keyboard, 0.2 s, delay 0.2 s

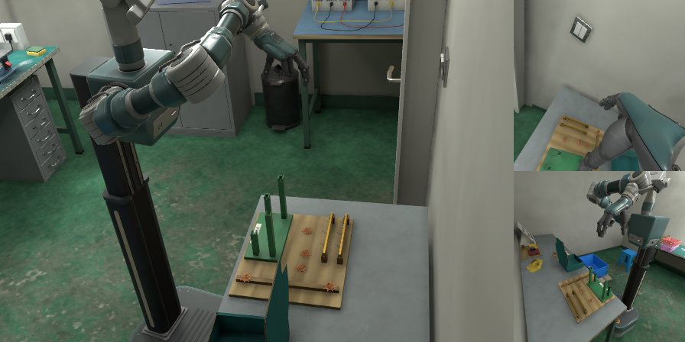R 12 657 1338, 0 100 0, 91 0 -41, 96, tips 15 -12 123, 23 106 124, 6 106 125, -10 40 75, -21 38 77. Base. Camera 1938, -6 58 81, 100 10 0

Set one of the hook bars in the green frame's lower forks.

> a1 f4 s2 i1 e1 j1 x2 thumb 0 6 1 index 0 -9 1 middle 0 -6 0 ring 0 1 -4 little 0 2 -2
